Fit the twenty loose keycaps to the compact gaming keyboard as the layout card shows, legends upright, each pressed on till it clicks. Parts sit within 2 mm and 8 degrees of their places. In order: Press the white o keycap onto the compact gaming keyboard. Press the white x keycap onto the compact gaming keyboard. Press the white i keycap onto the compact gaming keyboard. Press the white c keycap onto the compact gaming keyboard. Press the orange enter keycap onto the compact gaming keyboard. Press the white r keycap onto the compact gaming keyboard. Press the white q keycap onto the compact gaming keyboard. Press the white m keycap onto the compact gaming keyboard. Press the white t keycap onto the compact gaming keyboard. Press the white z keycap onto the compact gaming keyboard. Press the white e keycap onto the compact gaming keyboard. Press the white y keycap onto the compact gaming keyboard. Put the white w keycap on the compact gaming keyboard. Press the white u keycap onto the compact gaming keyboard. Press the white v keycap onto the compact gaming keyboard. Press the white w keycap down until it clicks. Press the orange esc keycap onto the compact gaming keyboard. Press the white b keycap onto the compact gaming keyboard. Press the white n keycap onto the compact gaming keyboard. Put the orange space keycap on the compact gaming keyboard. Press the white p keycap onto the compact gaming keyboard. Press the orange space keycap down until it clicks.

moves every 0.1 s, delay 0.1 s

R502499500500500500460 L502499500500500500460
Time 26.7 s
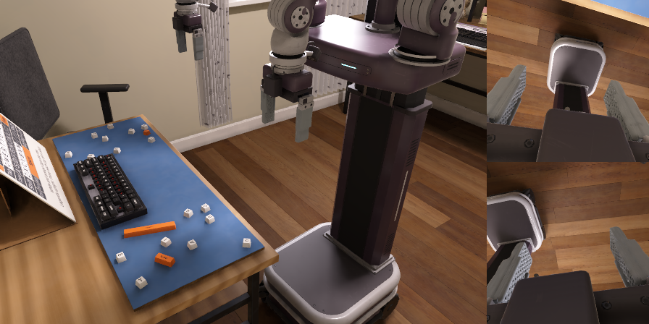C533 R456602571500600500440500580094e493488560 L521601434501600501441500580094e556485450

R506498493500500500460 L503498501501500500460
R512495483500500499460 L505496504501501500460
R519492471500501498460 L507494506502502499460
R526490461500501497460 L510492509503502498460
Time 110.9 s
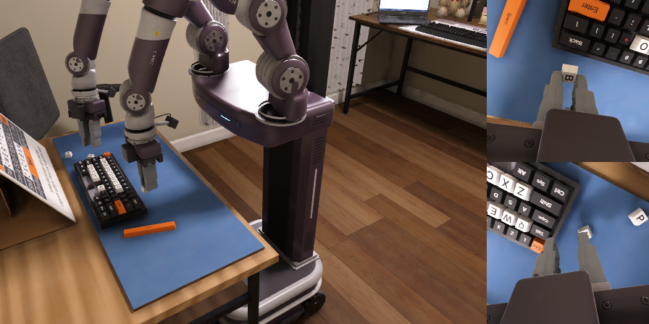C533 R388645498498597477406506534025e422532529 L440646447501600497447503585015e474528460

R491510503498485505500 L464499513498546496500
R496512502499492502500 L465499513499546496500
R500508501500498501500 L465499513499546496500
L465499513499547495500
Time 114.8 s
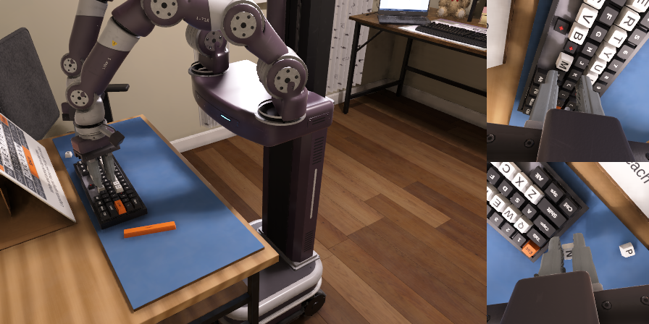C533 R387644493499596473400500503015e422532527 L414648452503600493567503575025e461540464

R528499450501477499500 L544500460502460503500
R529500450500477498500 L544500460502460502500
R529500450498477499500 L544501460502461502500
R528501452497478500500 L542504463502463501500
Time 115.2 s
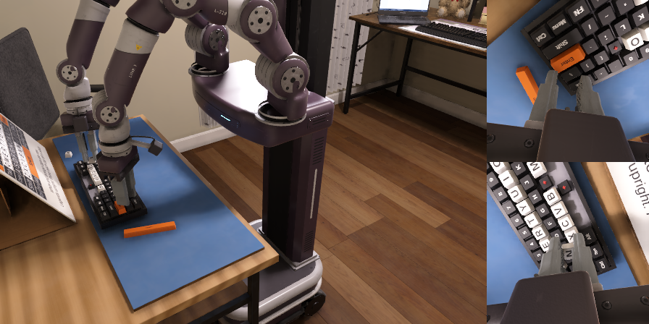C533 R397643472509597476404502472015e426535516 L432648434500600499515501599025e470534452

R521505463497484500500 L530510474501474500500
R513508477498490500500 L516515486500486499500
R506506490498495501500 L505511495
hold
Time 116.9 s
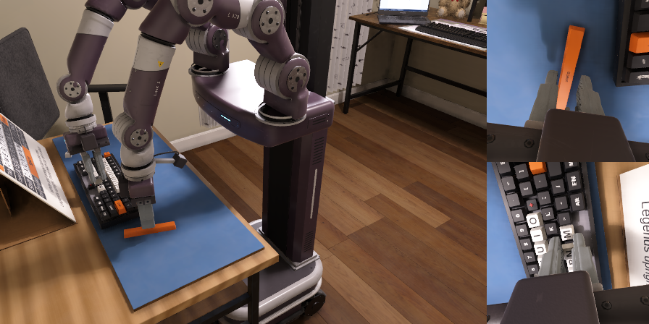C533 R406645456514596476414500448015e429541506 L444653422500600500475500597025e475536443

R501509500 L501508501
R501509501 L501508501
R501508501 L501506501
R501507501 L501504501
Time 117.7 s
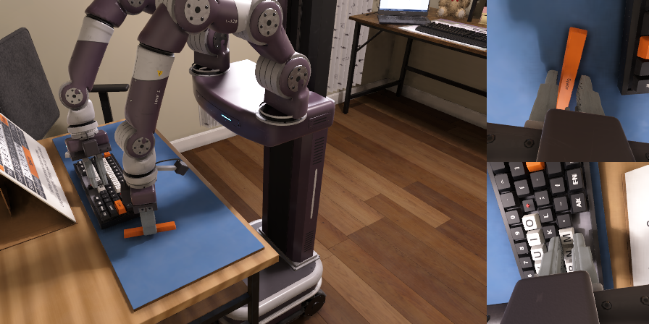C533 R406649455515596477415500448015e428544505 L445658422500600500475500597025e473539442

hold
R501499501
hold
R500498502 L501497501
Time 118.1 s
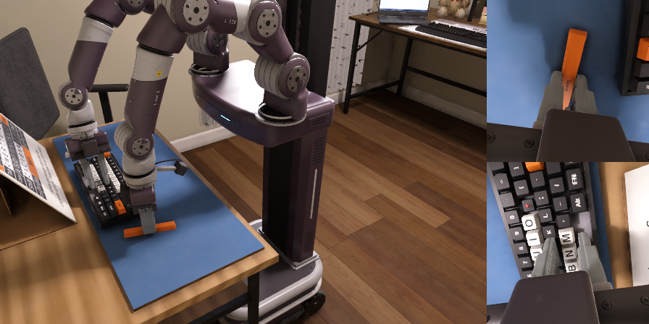C533 R406649455515596477415500448025e428544505 L445658423500600500475500597015e473539442

R497491506501501500500 L500486501
R492484512503503501500 L498475502500502500500
R481487525506506502500 L489470510499509500500
R470494538509508503500 L478473520499518500500
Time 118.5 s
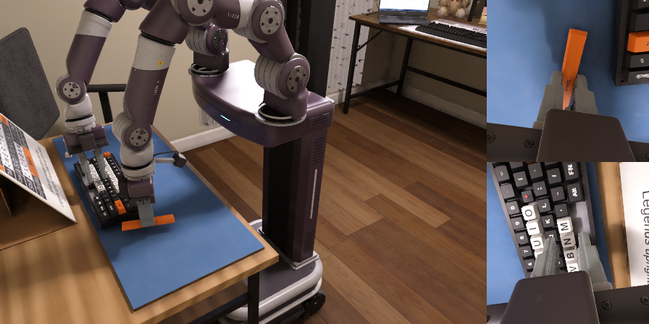C533 R404645459513597479413501450026e429542507 L444652423500600500478500597015e475535443

R465499545511509503500 L467484528500527500500
R464499546511510503500 L459494533500533499500
R464500545511510504500 L456499535500535499500
R464500545511510505500 L457500536501535500500
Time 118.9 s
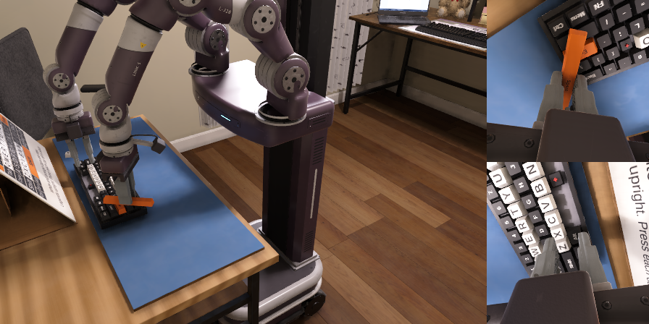C533 R389645477507599492407504463026e423540513 L429646435501600499518501598015e471533452

R464499546512510505500 L457500536501535501500
R464500546511510505500 L457500536500535501500
R465504545509510505500 L457500536500535501500
R467508541506509504500 L458501535500534501500
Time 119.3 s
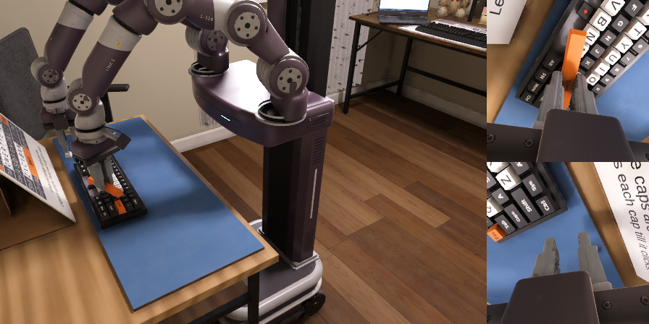C533 R374646497501600506403503477026e417541519 L411646450501600499563500577015e462539461

R477511530503506503500 L469504526501526501500
R487512518501504502500 L481507516501517501500
R495508507 L492506507500508501500
R499502502501501501500
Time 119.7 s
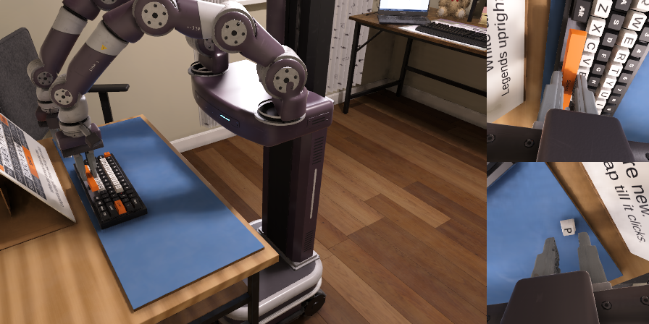C533 R366650508500600510401501486026e411545525 L400648460500600500585500552015e455546467

hold
hold
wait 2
R501499499 L501499499
R502498499
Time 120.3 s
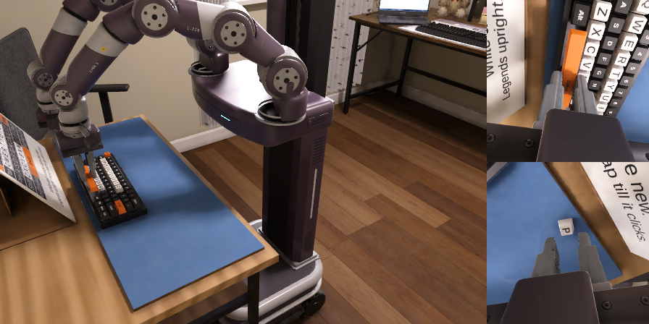C533 R365651508499599510401500486026e411546525 L400649460500600500586500552015e454547467

hold
hold
hold
R501505501 L502503500
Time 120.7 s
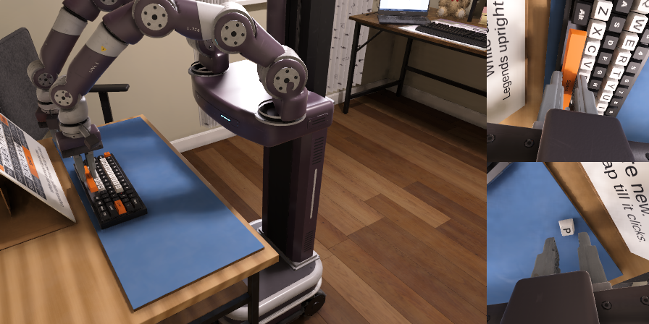C533 R366650508499599510401500486026e411546524 L400648460500600500586500552015e454547467

R500511503 L502507500500501501500
R500512503 L501508500
R501509501 L501506500
hold
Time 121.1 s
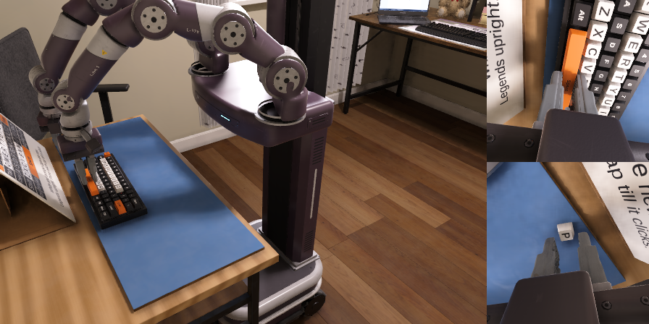C533 R365655509499599510401500486026e410549524 L400651460499600500586501551015e454548467

R502501500500500500487 L501501500500500500506
hold
L501499500
hold
hold
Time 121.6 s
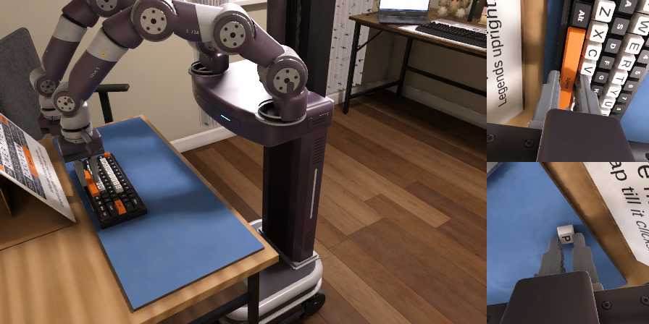C533 R365656509499599510401501486015e409549524 L400652460499600500586501551021e453549467

L501498500
L501496500500500500479
hold
hold
hold
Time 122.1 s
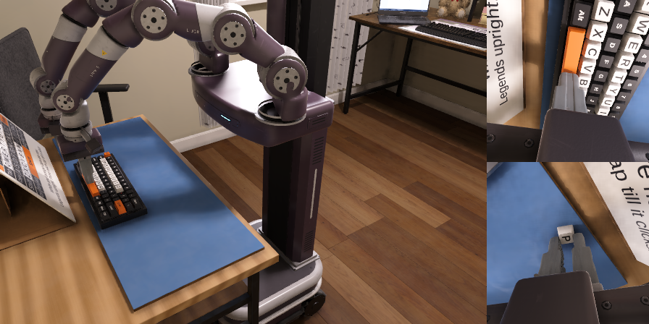C533 R365656509499599510401501486015e409549524 L400651460499600500586501551000e454549467

L501500500
L501504500
L501508500
L501507500
hold
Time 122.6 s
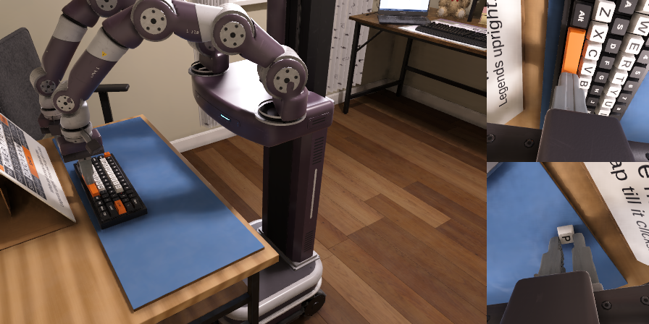C533 R366656509499599510401501486015e409549524 L400652460499600500586501551000e453549467

L502502500
R500497499500501500500 L502497500500499500525
R501486498500502501500 L506492499500497500500
R505473495499506501500 L512486499500493501500
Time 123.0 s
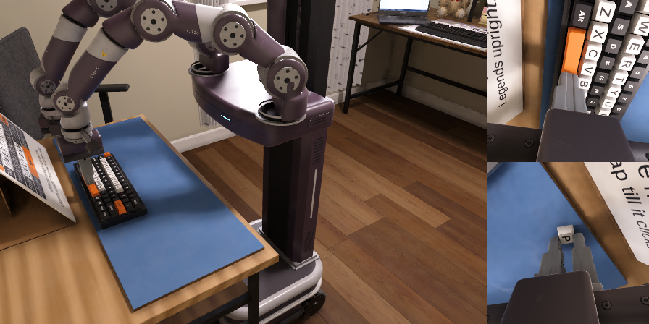C533 R365656508499599510401501487015e409549524 L400652460500600500586500551006e453549467

R516469485498520502500 L527486498501484501500
R527474474497534502500 L539488496501476500540
R533484467497542501500 L545488494501473499540
R534493465497544501500 L544485494500473499535
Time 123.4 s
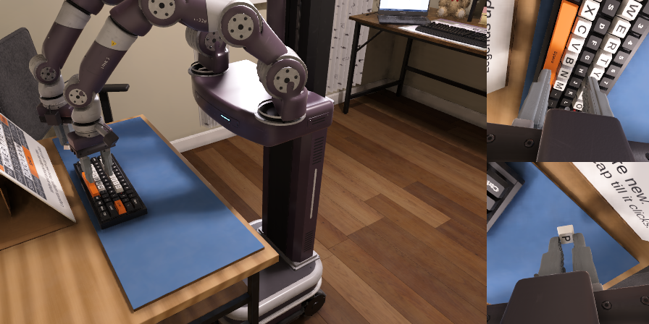C533 R371645502499600508401498514015e415541523 L409647459499600500573501568055e460540466

R534498465496544501500 L543483495500473499500
R533499466496544500500 L543481496501473499500
R534499466496545499500 L543480496501474500500
R534499465497545499500 L543480496501474499500
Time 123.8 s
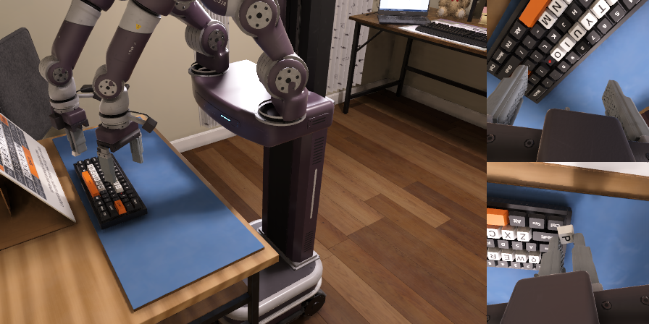C533 R385643488501600503429499570015e423538517 L427640456499600500541501591090e472528465

R534499466497544498500 L543481495500473499500
R533500466497544498500 L544483495500473499500
R533500466497544497500 L544486496501472499500
R533499465497544497500 L543489496501473499500
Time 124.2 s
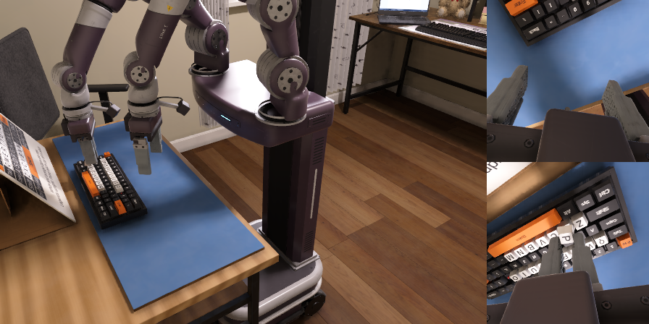C533 R398643473503600498486502599015e430537510 L445632454499600500504500600090e486519466

R533499465497545496500 L535493497500478499500
R533500466498545496500 L524496498500485499500
R533501466499545496500 L512498499
R532502467500543496500 L503499500500498499500
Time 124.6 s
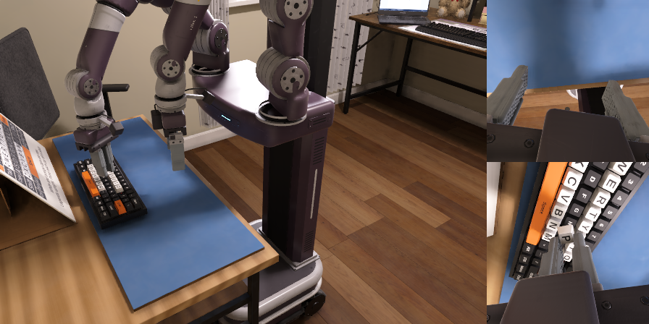C533 R412643458504600493549504587015e437538504 L459629452499600500472500596090e497514466

R525505475500533497500
R517507484500522498500
R508505492500511499500
hold
